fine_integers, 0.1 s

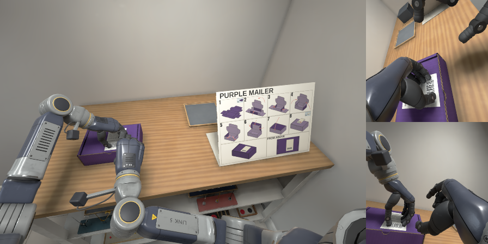R 487 124 168, 81 26 -52, 58 -26 77, 40, tips 15 9 124, 15 84 125, 7 43 74, -10 40 66, -22 39 60. L 576 182 82, 0 2 -100, -30 95 2, 30, tips 15 -24 124, 21 -69 125, 4 -69 125, -12 -70 122, -28 -73 109. Base. Head -10 42. Camera 114 -14 578, 73 -13 -67, -17 -98 0
48724,12422,16847,18420,16128,12597,3959,1495,904,12386,1497,8390,12520,651,4336,7416,-960,4010,6604,-2161,3929,5954,57558,18162,8229,4751,-31047,-256,3026,1482,-2385,12430,2112,-6910,12508,418,-6914,12470,-1249,-7049,12160,-2775,-7283,10946,0,0,0,-1755,7331

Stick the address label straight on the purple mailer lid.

48791,12421,16850,18422,16136,12591,3952,1508,878,12385,1501,8340,12520,650,4327,7416,-965,4060,6559,-2147,3930,5960,57569,18323,8094,4735,-31001,-472,3304,1501,-2391,12459,2113,-7152,12531,415,-7160,12571,-1253,-7080,12163,-2770,-7269,10945,11,25,1,-1742,7332
